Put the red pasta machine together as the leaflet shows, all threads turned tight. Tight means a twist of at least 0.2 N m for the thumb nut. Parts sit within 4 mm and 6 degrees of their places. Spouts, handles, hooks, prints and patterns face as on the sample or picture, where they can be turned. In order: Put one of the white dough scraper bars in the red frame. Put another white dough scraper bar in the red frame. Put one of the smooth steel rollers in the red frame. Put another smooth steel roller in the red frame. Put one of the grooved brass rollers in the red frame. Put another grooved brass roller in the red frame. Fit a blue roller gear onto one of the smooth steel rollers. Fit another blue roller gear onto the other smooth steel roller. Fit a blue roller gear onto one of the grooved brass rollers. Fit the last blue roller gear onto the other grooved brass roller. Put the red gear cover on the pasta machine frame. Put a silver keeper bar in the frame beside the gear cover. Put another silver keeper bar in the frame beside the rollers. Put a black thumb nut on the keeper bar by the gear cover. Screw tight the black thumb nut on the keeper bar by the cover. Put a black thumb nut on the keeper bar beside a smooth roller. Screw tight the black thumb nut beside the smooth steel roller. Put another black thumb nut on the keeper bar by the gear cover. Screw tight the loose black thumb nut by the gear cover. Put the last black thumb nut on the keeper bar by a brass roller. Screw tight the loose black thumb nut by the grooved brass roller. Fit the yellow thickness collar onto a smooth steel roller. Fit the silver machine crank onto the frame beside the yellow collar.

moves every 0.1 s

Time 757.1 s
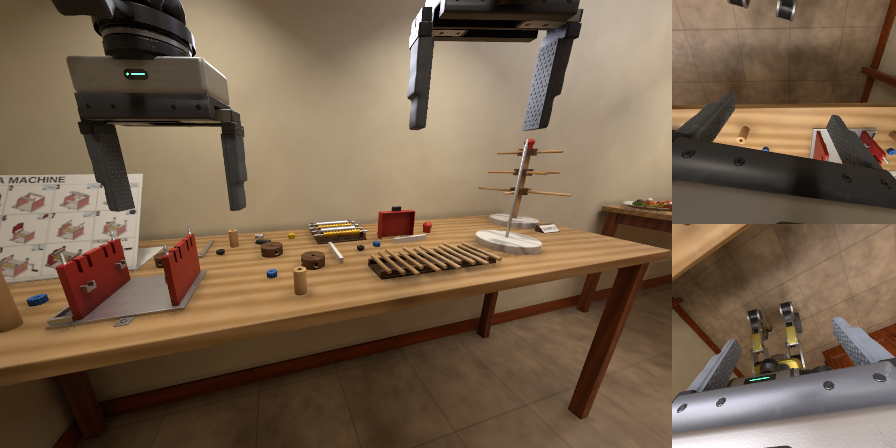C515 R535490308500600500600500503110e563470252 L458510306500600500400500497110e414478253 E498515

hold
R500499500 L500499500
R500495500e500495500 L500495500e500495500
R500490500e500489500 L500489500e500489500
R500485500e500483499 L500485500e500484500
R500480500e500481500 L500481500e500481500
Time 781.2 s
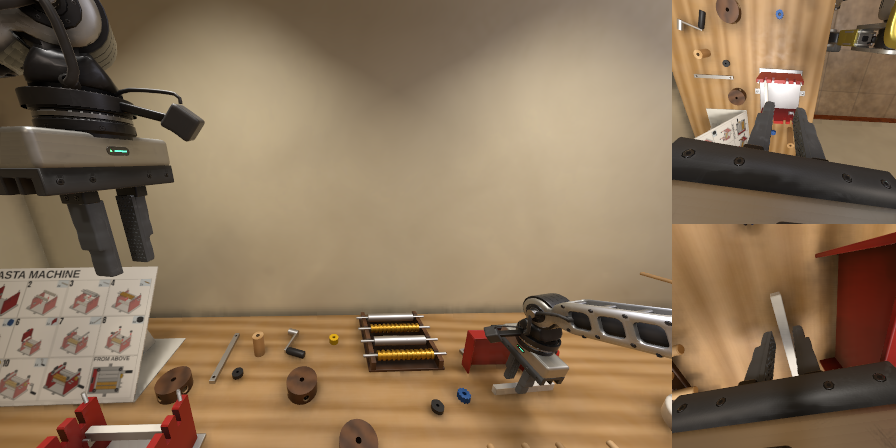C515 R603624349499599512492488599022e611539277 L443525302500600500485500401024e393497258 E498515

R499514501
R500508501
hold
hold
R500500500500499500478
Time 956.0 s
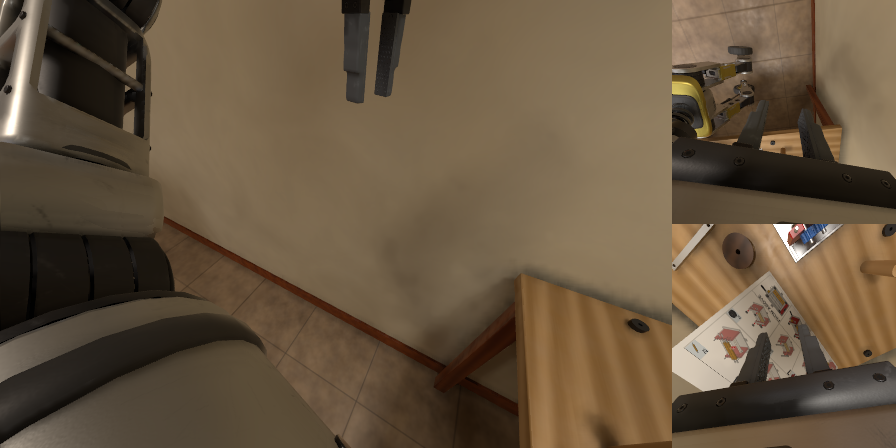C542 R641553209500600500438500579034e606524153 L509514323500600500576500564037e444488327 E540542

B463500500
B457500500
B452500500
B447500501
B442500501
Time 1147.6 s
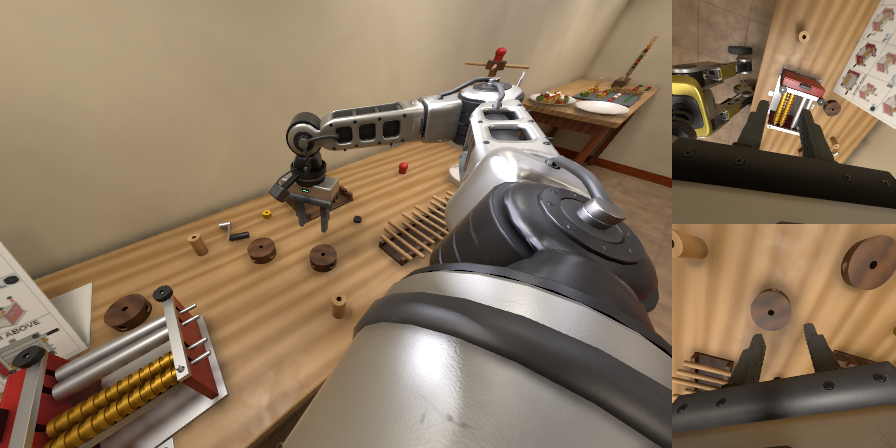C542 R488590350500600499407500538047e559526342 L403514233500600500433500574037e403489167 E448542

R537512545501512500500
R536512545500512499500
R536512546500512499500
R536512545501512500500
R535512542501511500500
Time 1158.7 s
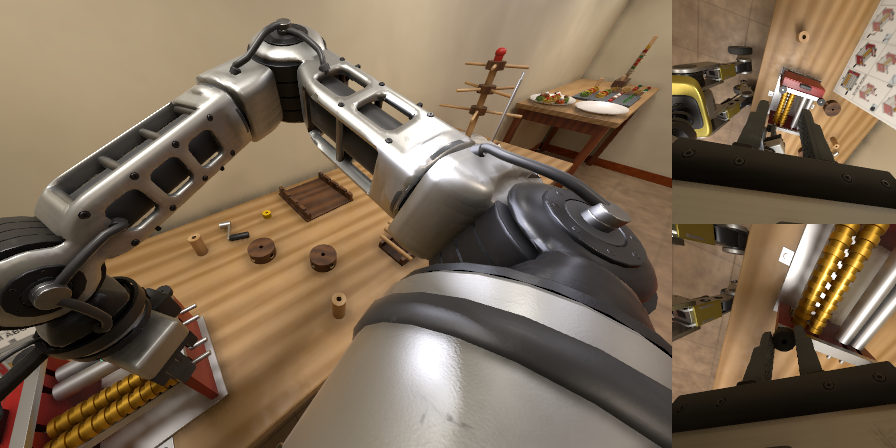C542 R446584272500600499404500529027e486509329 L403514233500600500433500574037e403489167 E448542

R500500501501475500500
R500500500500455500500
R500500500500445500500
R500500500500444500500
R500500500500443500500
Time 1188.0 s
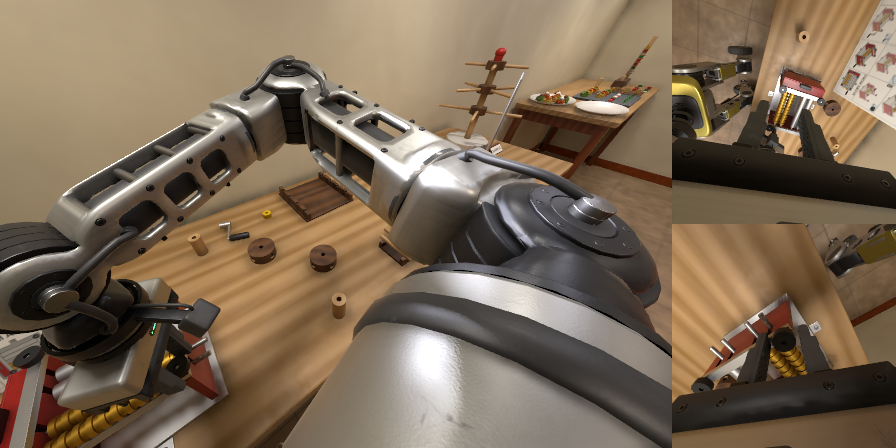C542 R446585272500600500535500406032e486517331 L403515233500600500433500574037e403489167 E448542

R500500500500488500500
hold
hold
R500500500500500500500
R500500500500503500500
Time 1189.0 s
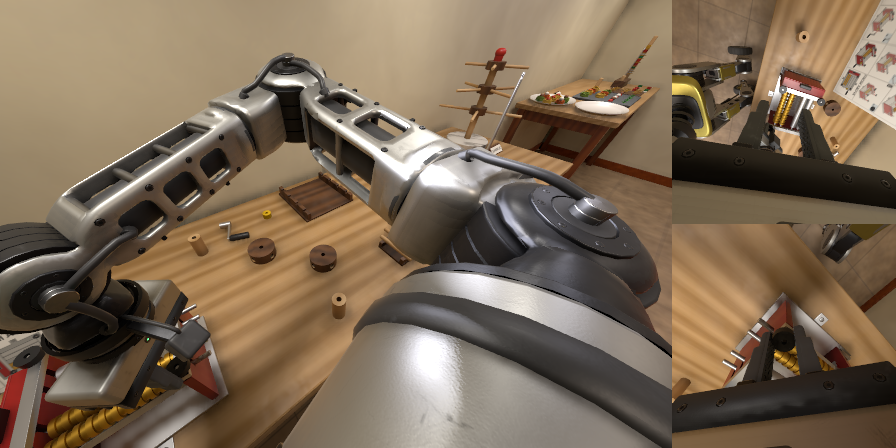C542 R446585272500600500503500400025e486517331 L403515233500600500433500574037e403489167 E448542

hold
hold
R500500500500509500500
R500500500500518500500
R500500500500522500500
R500500500500523500500
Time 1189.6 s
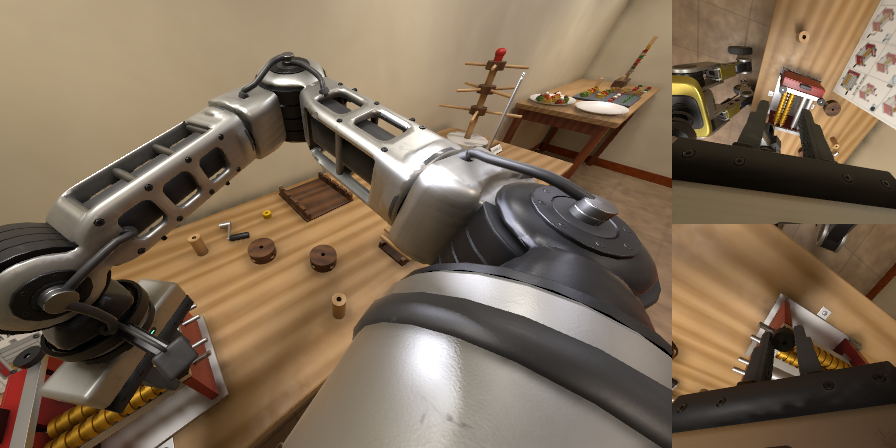C542 R446585272500600500482500402025e486517331 L403515233500600500433500574037e403489167 E448542

R500500500500523500500e501495500
R500500500500521500500
R500500500500516500500
R500500500500510500500
R500500501500508500500
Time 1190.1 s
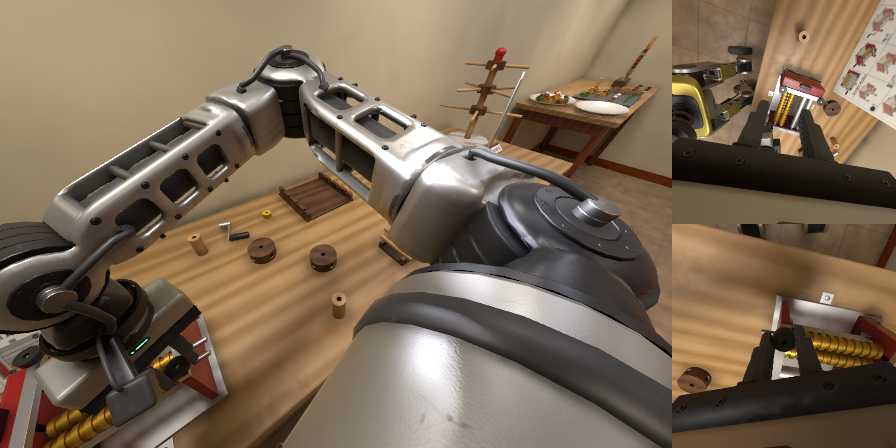C542 R446585272500600500451500413025e485515330 L403514233500600500433500574037e403489167 E448542

R500500501500507500500
R500500501500507500500
R500500501500508500500
R500500501500514500500
R500500501500519500500
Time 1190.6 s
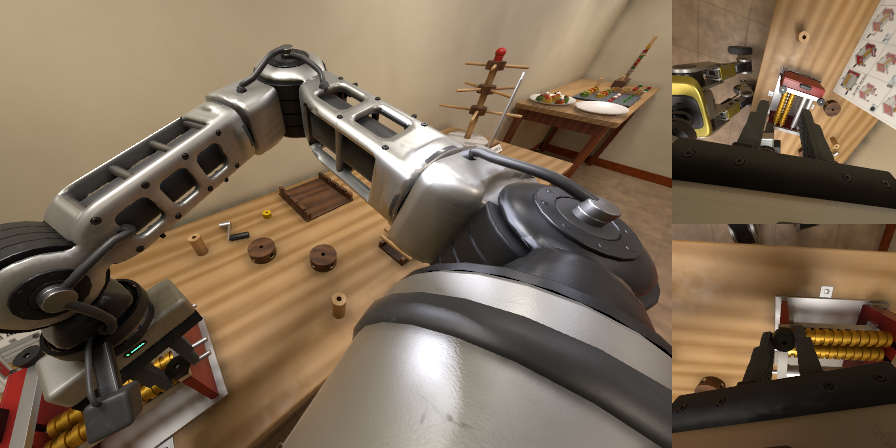C542 R446585272500600500437500423025e486515330 L403514233500600500433500574037e403489167 E448542

R500500501500522500500
R500500501500523500500
R500500501500523500500
R500500501500522500500
R500500501500522500500
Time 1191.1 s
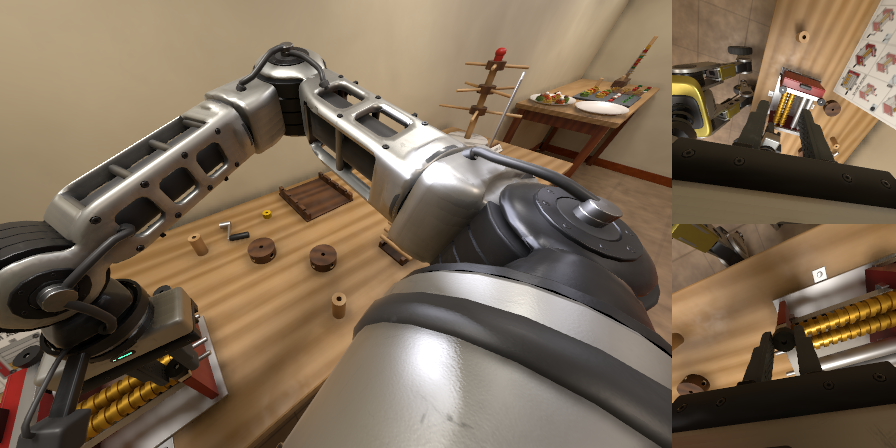C542 R446585272500600500411500454025e486514330 L403514233500600500433500574037e403489167 E448542

R500500501500522500500
R500500501501517500500
R500500501501511500500
R500500501500508500500
R500500501500508500500
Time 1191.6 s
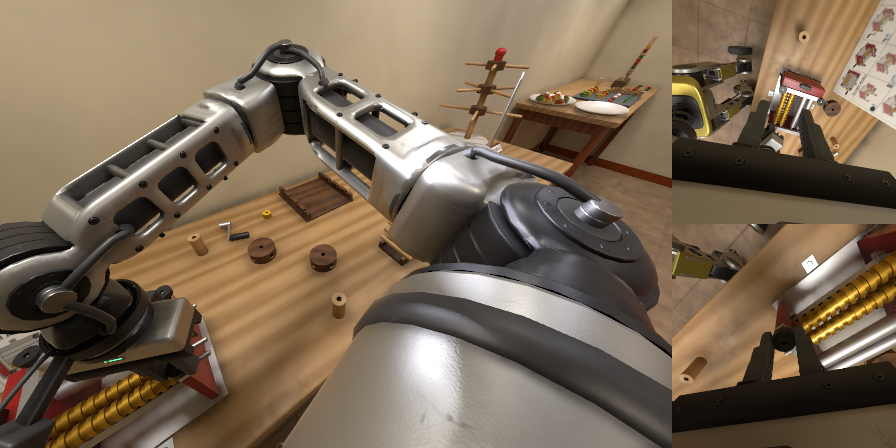C542 R446585272500600500402500480025e486514330 L403514233500600500433500574037e403489167 E448542

R501500501500508500500
R501500501500508500500e500494498
R501500501500508500500
R500500500500499500500
hold
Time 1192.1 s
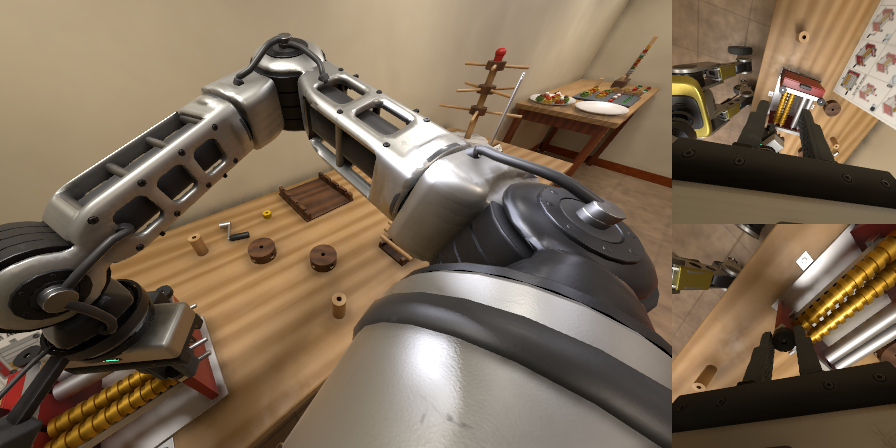C542 R446585272500600500401500489025e486512330 L403515233500600500433500574037e403489167 E448542

hold
hold
hold
R500500500500505500500
R500500500500509500500
R500500500500508500500
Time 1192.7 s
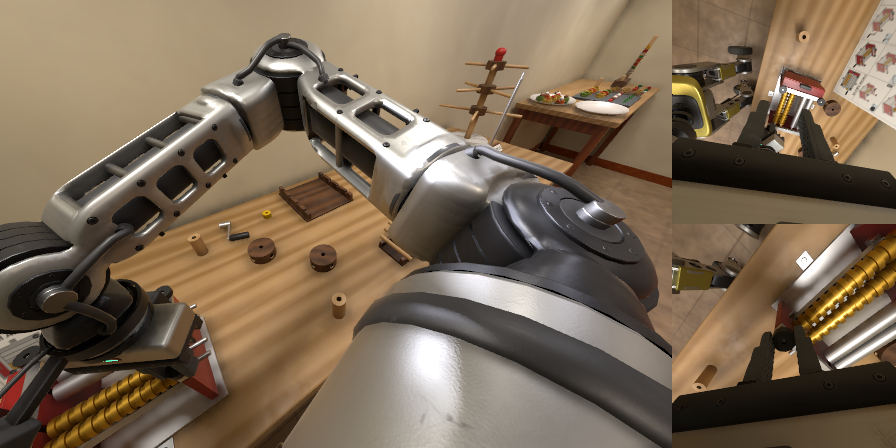C542 R446585272500600500400500493024e485512330 L403515233500600500433500574037e403489167 E448542

hold
hold
R500500500500505500500
R500500500500508500500
R500500500500506500500
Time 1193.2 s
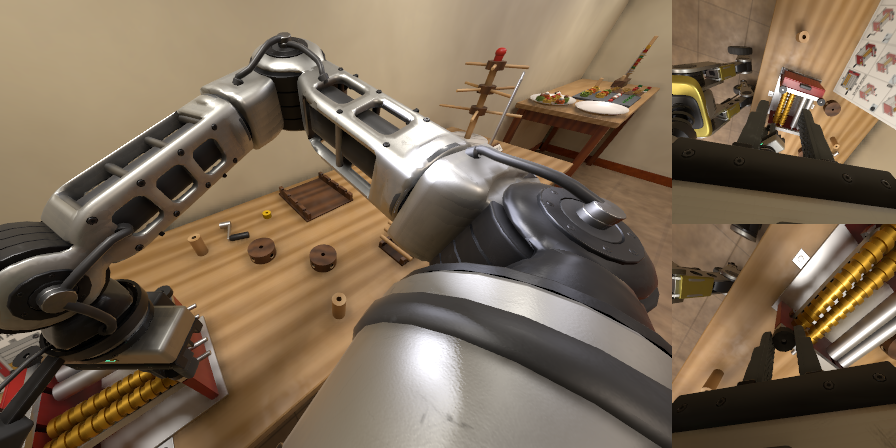C542 R446585272500600500400500501024e485512330 L403515233500600500433500574037e403489167 E448542

hold
hold
R500500500500501500512
hold
hold
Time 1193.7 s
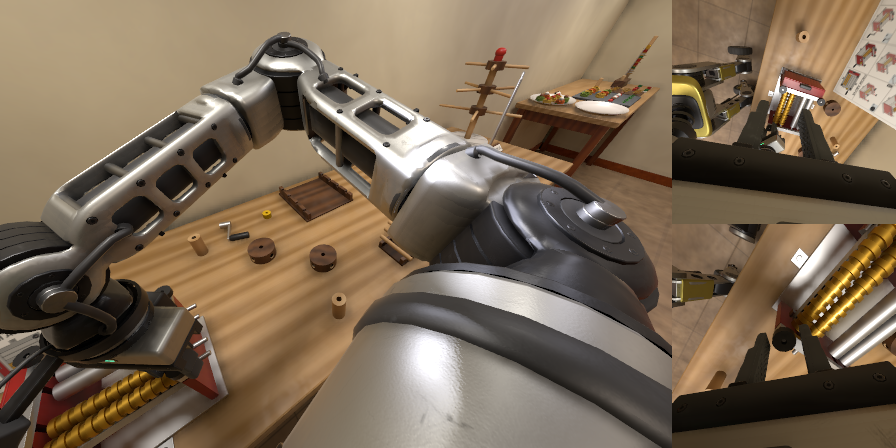C542 R446585272500600500400500503036e485512330 L403515233500600500433500574037e403489167 E448542

hold
R500495500
R500486500
R500478504
R500475512501500500500
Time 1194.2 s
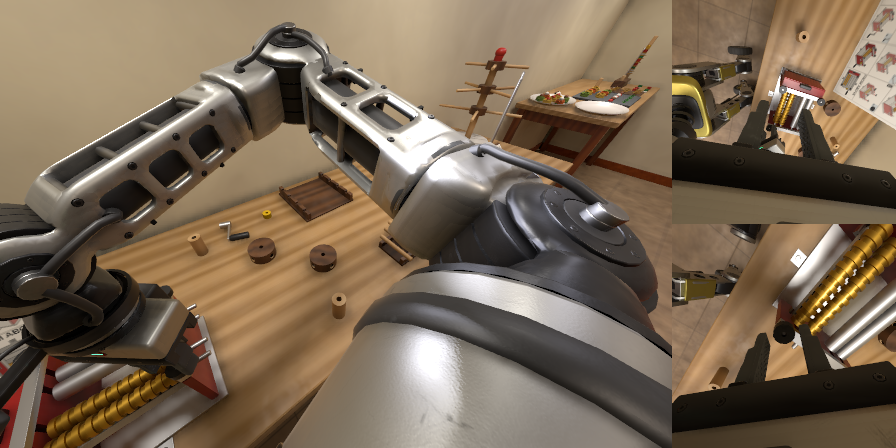C542 R446580272500600500400500503036e487510330 L403515233500600500433500574037e403489167 E448542

R500479526502499500500
R500488543504498500500
R499496556505498501500
R499499562505497501500
R499500563505497500500
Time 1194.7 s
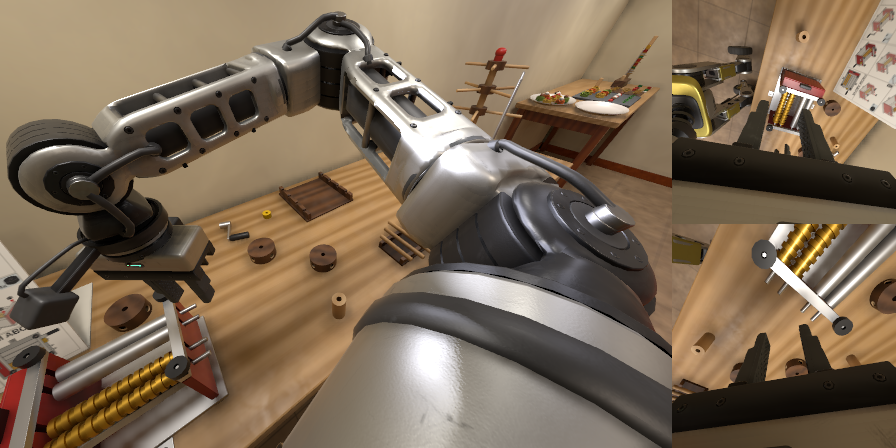C542 R446574296499600506400499499036e501508338 L403515233500600500433500574037e403489167 E448542

R499501563506498500500
R499503562506498501500
R499505562506497501500
R499509562506497500503
R499514561506497500500
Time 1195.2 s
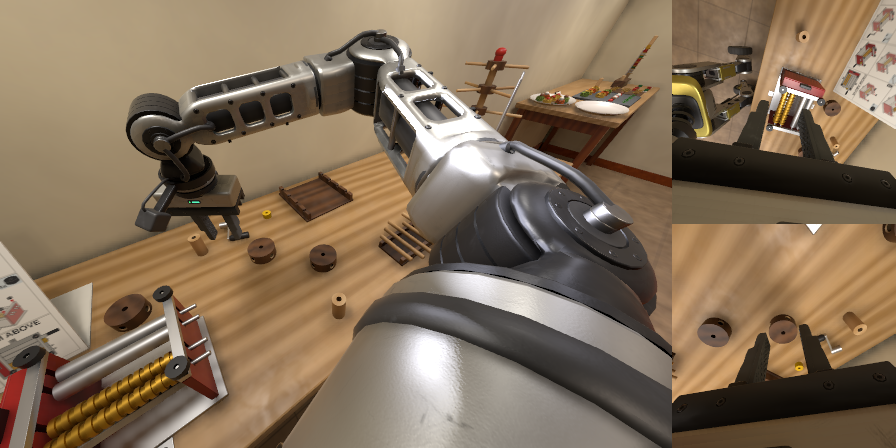C542 R445576330498599516400498494037e514513344 L403514233500600500433500574037e403489167 E448542

R499519559506497500503
R499523558506497501500
R499525557506497501500e502509502
R498525557506498500500e499510501
R497525557506498500505e495513500
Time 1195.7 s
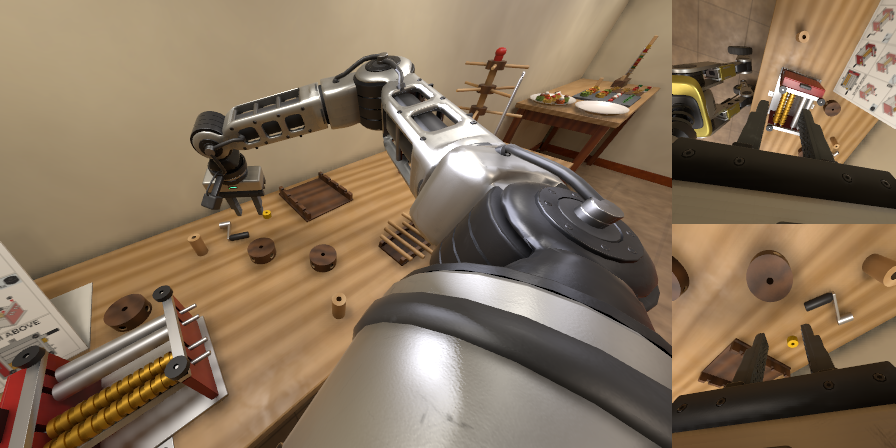C542 R445588361497597526401499489040e517519346 L403514233500600500433500574037e403489167 E448542

R498526556505497501500
R498526553505497501500
R497526546505498501500
R497525533504498501500
R497522519
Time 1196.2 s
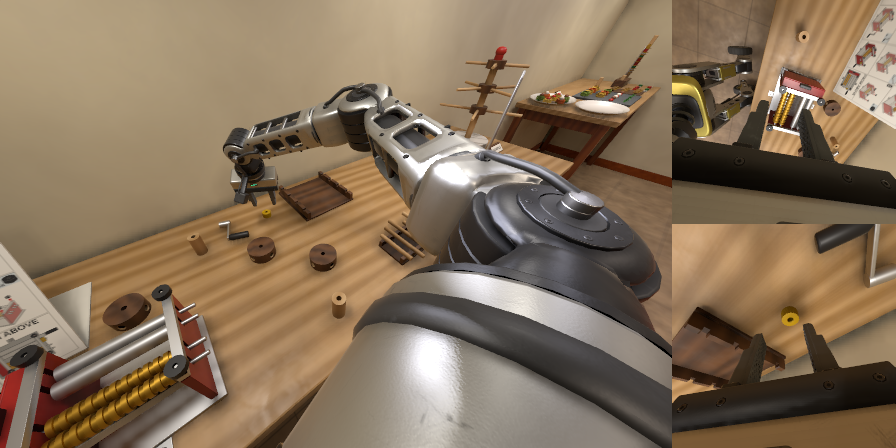C542 R445601387495594533401500485045e512527345 L403514233500600500433500574037e403488167 E448542

R497515507
R498507501
hold
hold
R499500500
hold
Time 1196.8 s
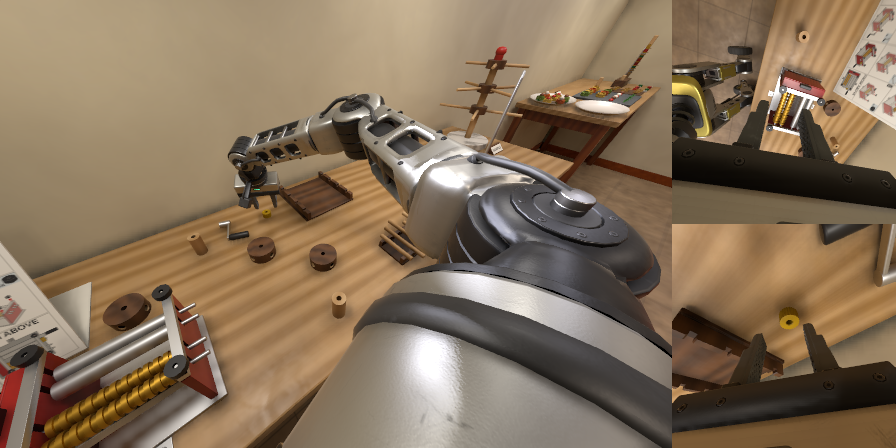C542 R444605389494594534401500485045e510530345 L403514233500600500433500574037e403488167 E448542

R496506502
R494512504
R494518506
R495519507
R497518506
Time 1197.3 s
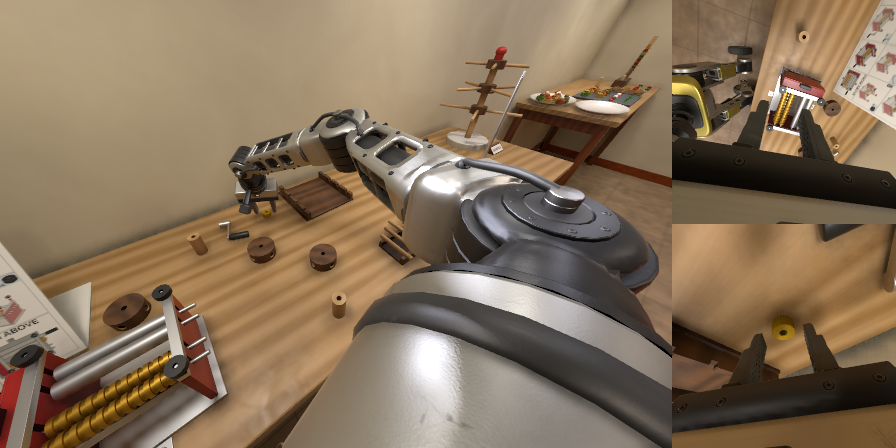C542 R442613392495594534401500485045e505535343 L403514233500600500433500574037e403488167 E448542

R498514505
R500508503
R500502501
hold
R500500500500500499460
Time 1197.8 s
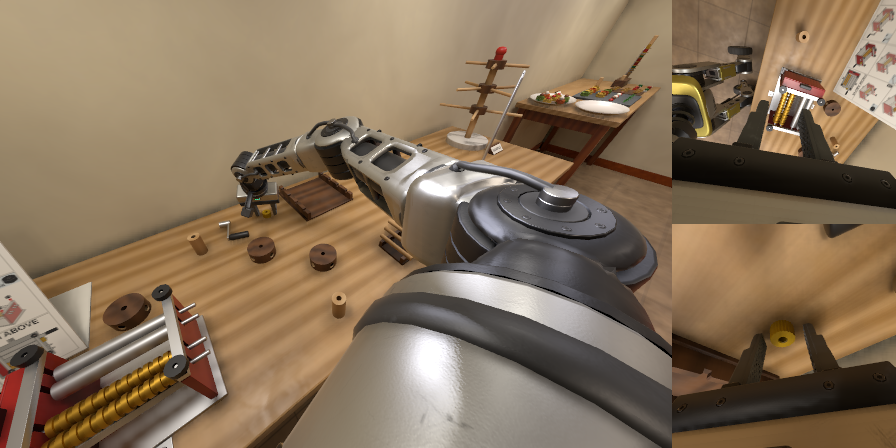C542 R441616393494594534401500485045e503538341 L403514233500600500433500574037e403488167 E448542

R500500500500500499460
R500500500500500500460
R500500500500500500490
R500499500500500500490
R500494500500500500490
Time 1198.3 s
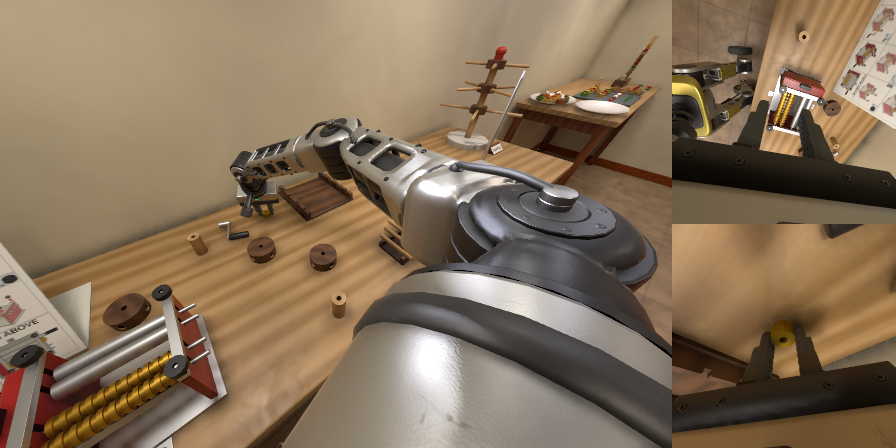C542 R441615393495594534401500485025e503538341 L403514233500600500433500574037e403488167 E448542

R500488499
R501482496
R501477492
R501473490
R502473488
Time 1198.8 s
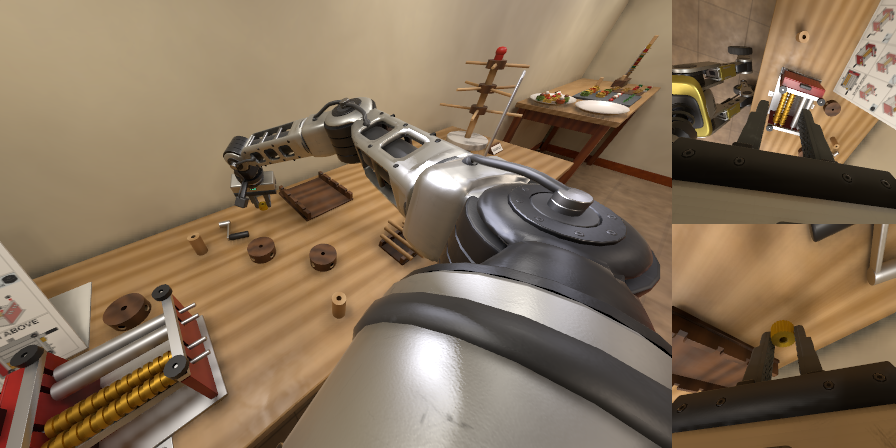C542 R442605390495594534401500485025e507531344 L403514233500600500433500574037e403488167 E448542

R502479490
R501486493
hold
hold
R500500500
hold
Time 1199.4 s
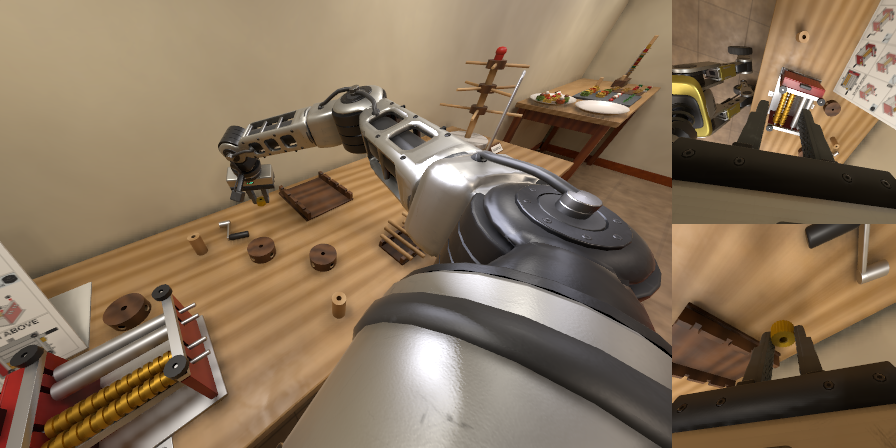C542 R442599387495594534401500485025e510527344 L403514233500600500433500574037e403488167 E448542

R500500499499500501500
R500500493496504504500
R501501486493508507500
R501501477488513511500e517497504
R501500470483517514500
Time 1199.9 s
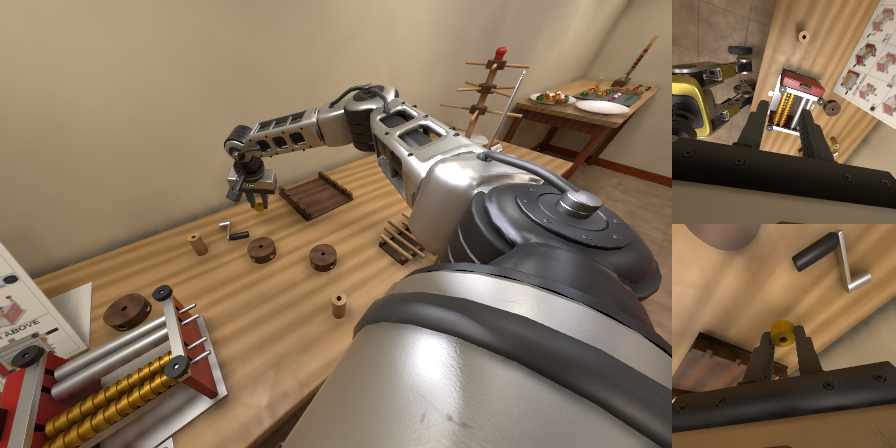C542 R443600379487597522401486500025e515527346 L403514233500600500433500574037e403489167 E448542

R502499467480520514500
R503501466478521513500
R502500466477520512500
R502499465477520510500
R502498465476520508500
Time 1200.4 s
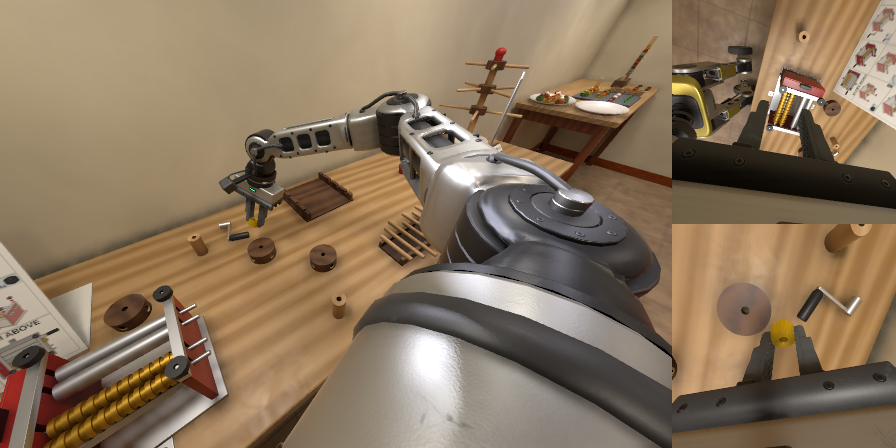C542 R444599361468594491415475546025e528530347 L403514233500600500433500574037e403489167 E448542

R502499466475519507500
R502498466474518505500
R502498466473518504500
R503497466473517502500
R503497466472516501500
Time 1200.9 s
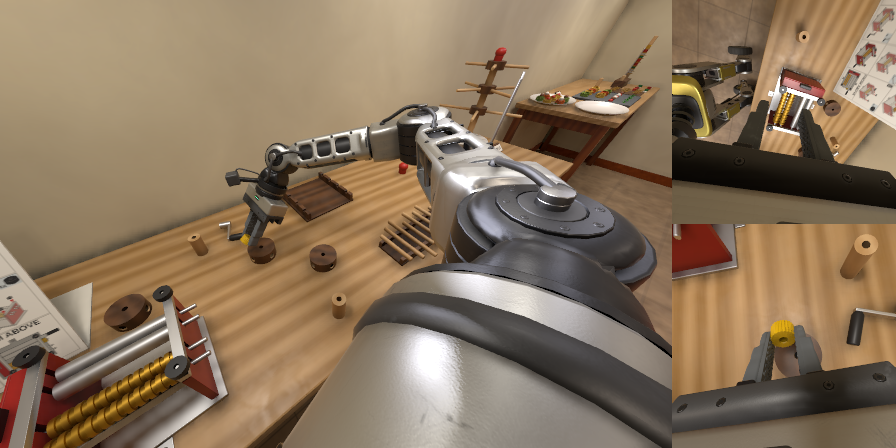C542 R445598343453579461437501578025e537535347 L403514233500600500433500574037e403489167 E448542

R503497466471514499500
R503497467471513498500
R503496467471512497500
R504496467470511496500
R504496467469510494500
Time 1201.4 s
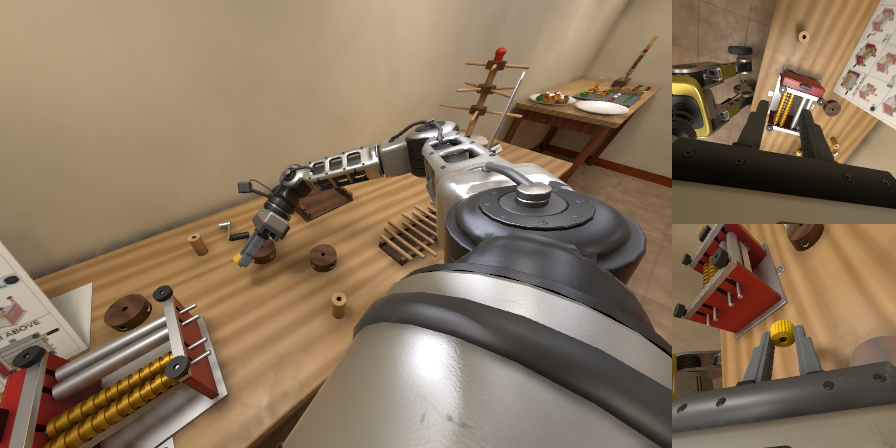C542 R447596325445554436458548577025e543540346 L403514233500600500433500574037e403489167 E448542

R504495467469508493500
R504495467470506492500
R504495468470505492500
R503495469469503491500
R501496471471501491500
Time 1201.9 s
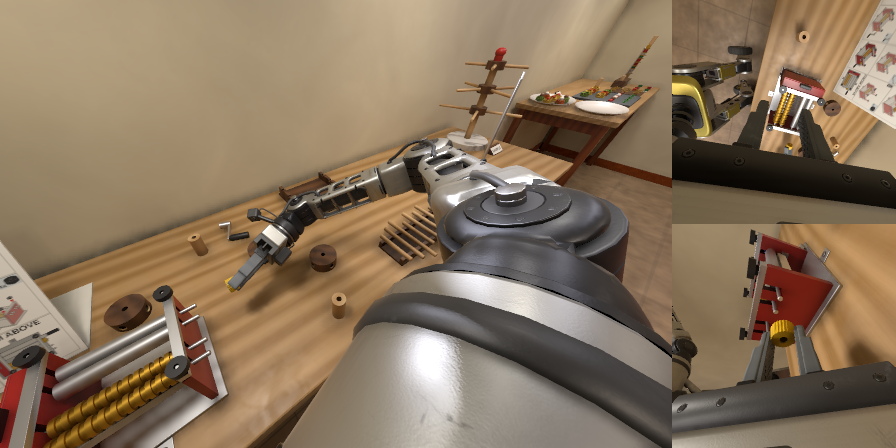C542 R449593307444521420476588540025e543547344 L403514233500600500433500574037e403489167 E448542

R493499471479500493500e486511499
R485502472487500495500e482511499
R482503477
R485504485
R491502493
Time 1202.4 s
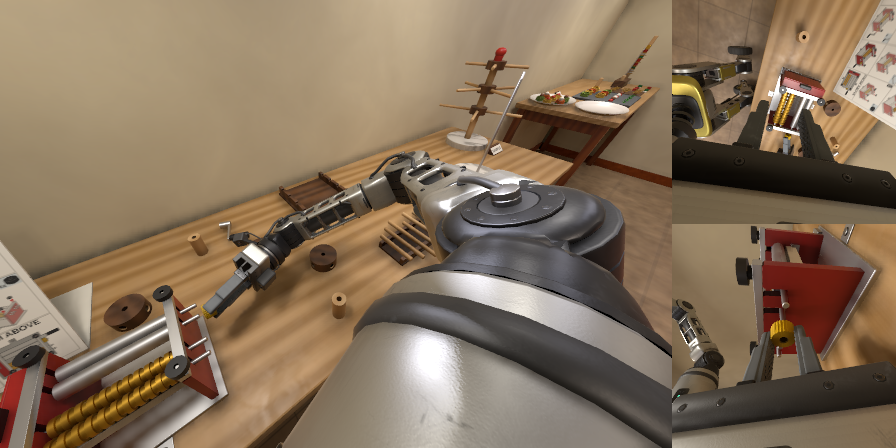C542 R442594296445510417481595524025e535553343 L403514233500600500433500574037e403489167 E448542

hold
R500500501500500500500
hold
R500500500
R498501498
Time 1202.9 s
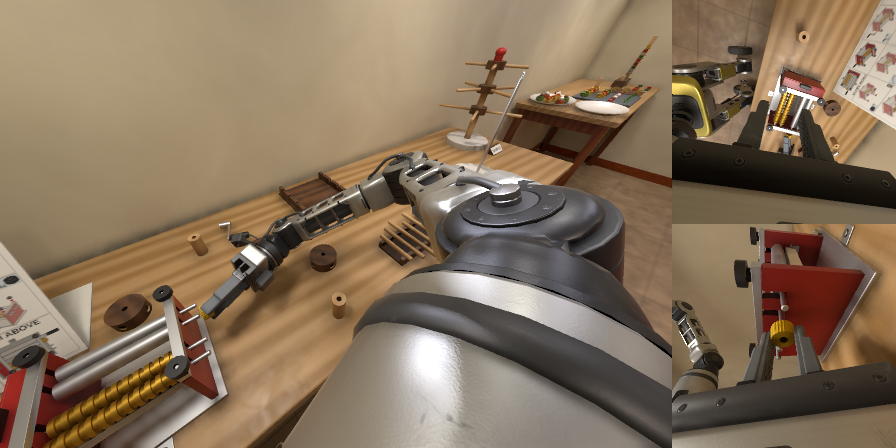C542 R441595296445511417481595525025e534553343 L403514233500600500433500574037e403489167 E448542

R497501497
R496501497
R496500496
R495500496
R495500496
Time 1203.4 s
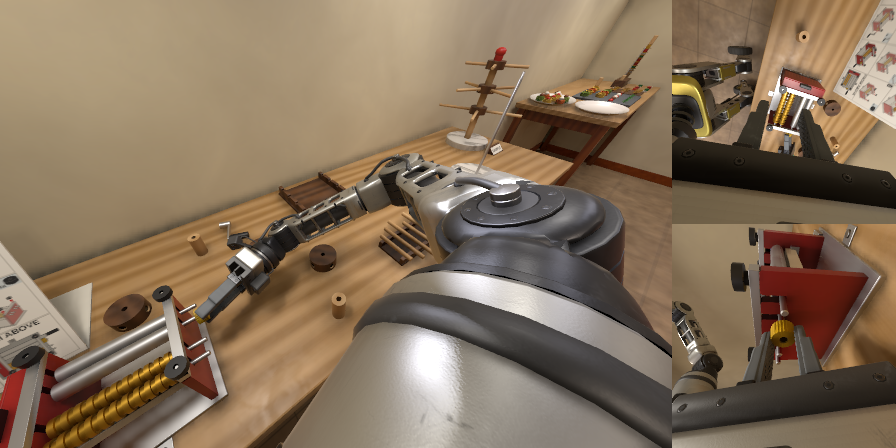C542 R439595294445510417481595524025e533554343 L403514233500600500433500574037e403489167 E448542

R494500495
R493500495
R493500494
R493500494
R493500494
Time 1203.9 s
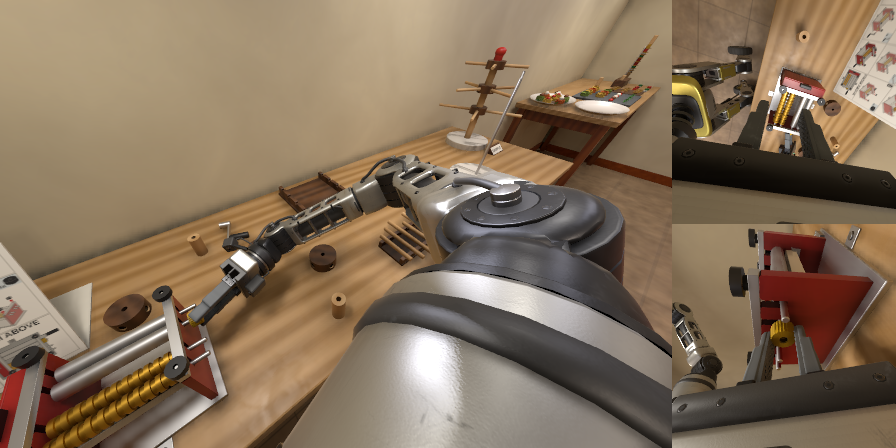C542 R437595293445510417481595524025e531555343 L403514233500600500433500574037e403489167 E448542

R493500494
R494500495
hold
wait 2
R496500497
R495500496
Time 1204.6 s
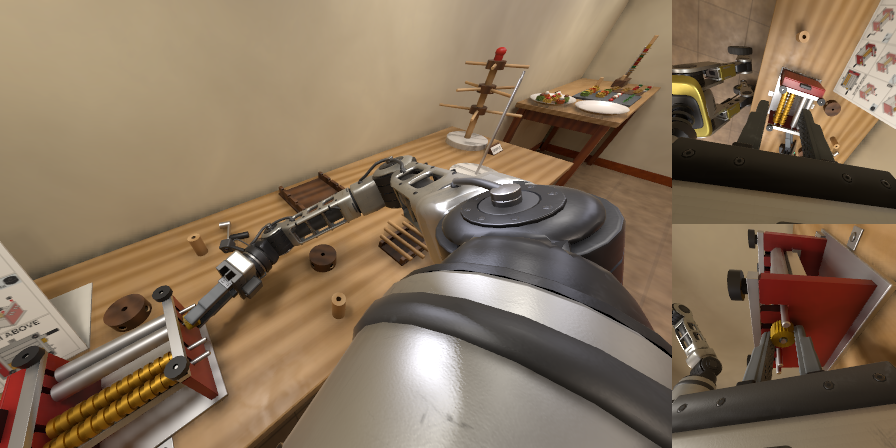C542 R436595292445510417481595524025e530555343 L403514233500600500433500574037e403489167 E448542

R494500495
R494500495
R495500496
R494500495
hold
hold
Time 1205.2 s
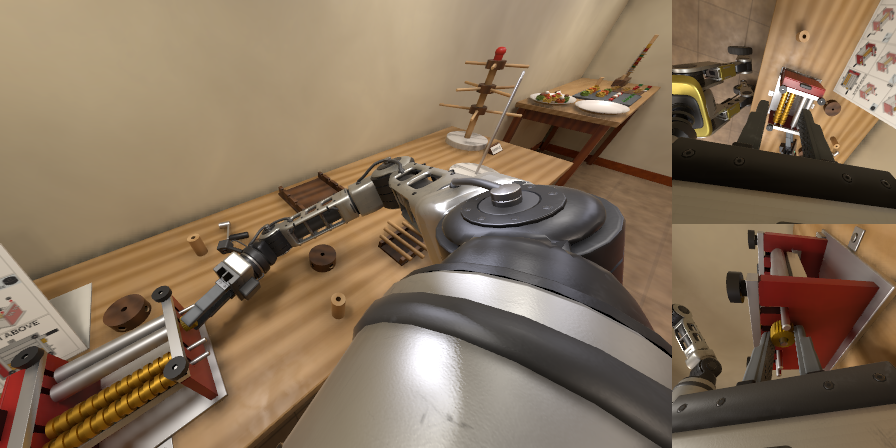C542 R435595291445510417481595524025e529555342 L403514233500600500433500574037e403489167 E448542

R494500495
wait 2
R496500496
R497500497500500500512
R497500498
R498500498
hold
R501501500
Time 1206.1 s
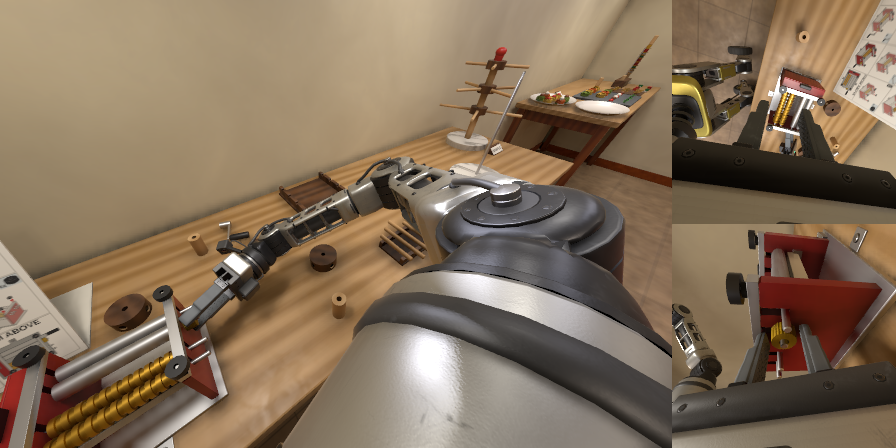C542 R435595291445510417481595524037e529555342 L403514233500600500433500574037e403489167 E448542

R506501505
R513500510
R519497515
R521495517501500501500
R514495518505500504500
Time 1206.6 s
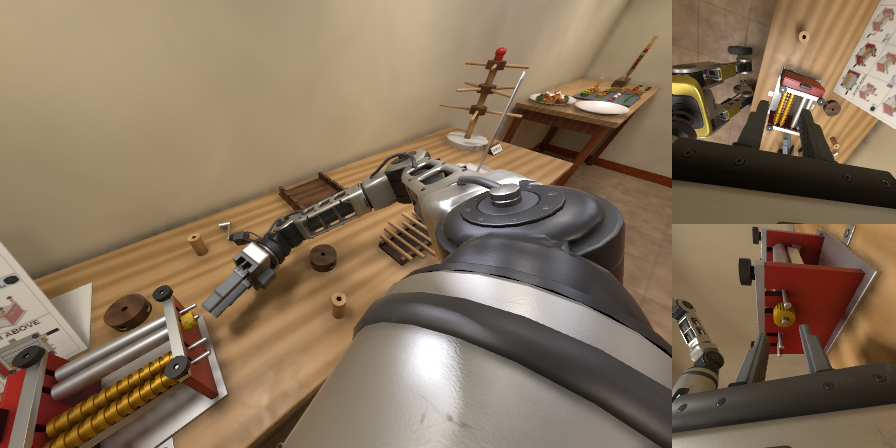C542 R443594297444511418480595526037e536553343 L403514233500600500433500574037e403489167 E448542

R506496519510499508500
R501498518517498514500
R499500515523497518500
R497501515525496519500
R495502516526495519500
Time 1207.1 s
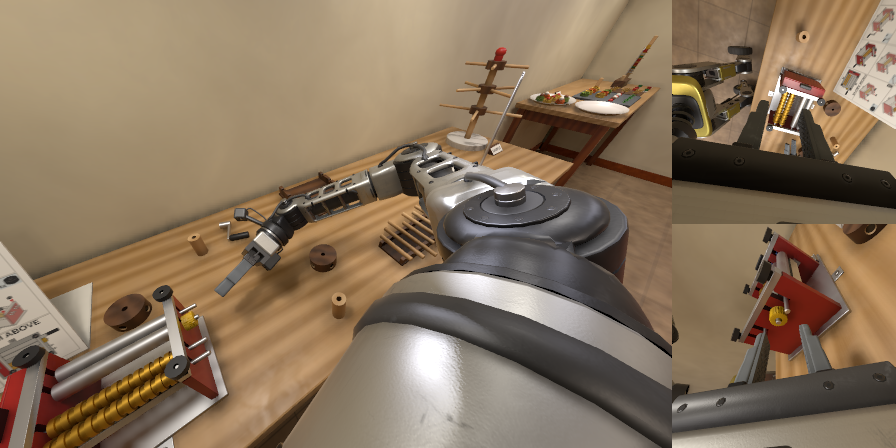C542 R443593306444525421454570555037e539549344 L403514233500600500433500574037e403489167 E448542

R494502517526494519500
R495502518525492519500
R495501518525491518500
R495502517525491517500
R495502518525490517500
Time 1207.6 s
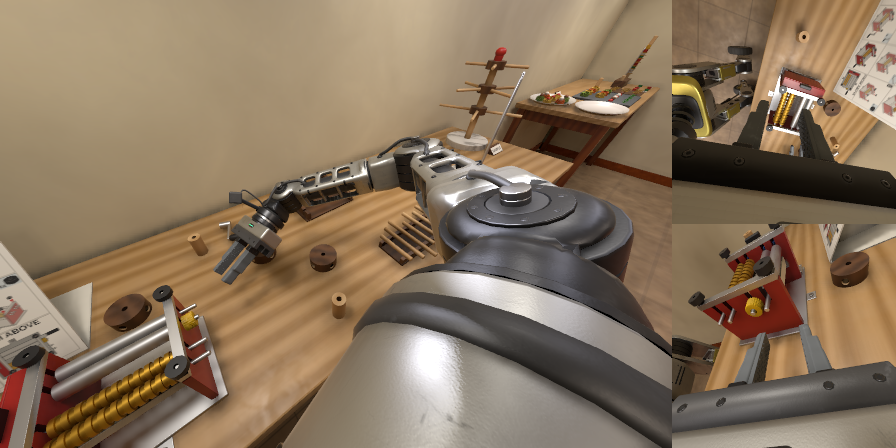C542 R440594316444541428428519567037e538547345 L403514233500600500433500574037e403489167 E448542

R495501518525489517503
R495501518525488516500
R495502518525487515500
R495501518525485515500
R495501519525485514500
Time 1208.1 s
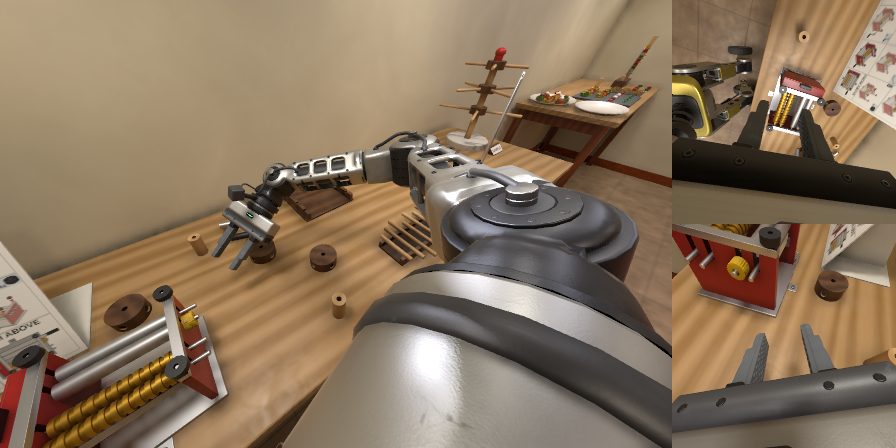C542 R438595326446557438416468543040e536545346 L403514233500600500433500574037e403489167 E448542

R495502519525484514500
R495501518524483513500
R496501518524482512500
R496502519524482511500e490493502
R495501519524481511500
